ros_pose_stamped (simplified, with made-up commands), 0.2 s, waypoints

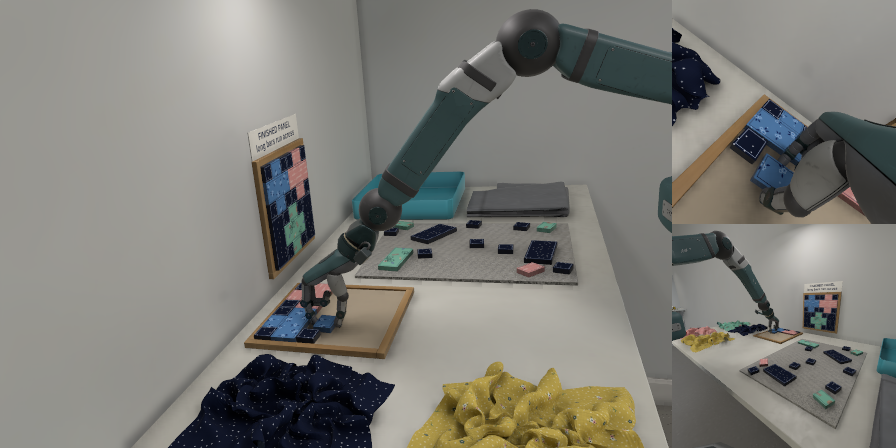R 728 -132 25, 4 11 -99, 93 -38 0, 19, tips 15 22 125, 15 69 125, 6 44 72. Base. Camera 685 837 518, 0 -95 -30, -99 3 -10
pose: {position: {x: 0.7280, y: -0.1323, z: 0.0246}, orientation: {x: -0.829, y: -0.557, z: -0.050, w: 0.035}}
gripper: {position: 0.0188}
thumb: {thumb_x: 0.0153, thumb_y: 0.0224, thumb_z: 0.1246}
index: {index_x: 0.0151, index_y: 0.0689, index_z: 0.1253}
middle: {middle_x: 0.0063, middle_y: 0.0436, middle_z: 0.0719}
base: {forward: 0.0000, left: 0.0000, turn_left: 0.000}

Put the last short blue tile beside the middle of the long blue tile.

pose: {position: {x: 0.7321, y: -0.1264, z: 0.0246}, orientation: {x: -0.831, y: -0.553, z: -0.046, w: 0.031}}
gripper: {position: 0.0153}
thumb: {thumb_x: 0.0154, thumb_y: 0.0251, thumb_z: 0.1239}
index: {index_x: 0.0152, index_y: 0.0664, index_z: 0.1248}
middle: {middle_x: 0.0062, middle_y: 0.0435, middle_z: 0.0732}
base: {forward: 0.0000, left: 0.0000, turn_left: -0.001}
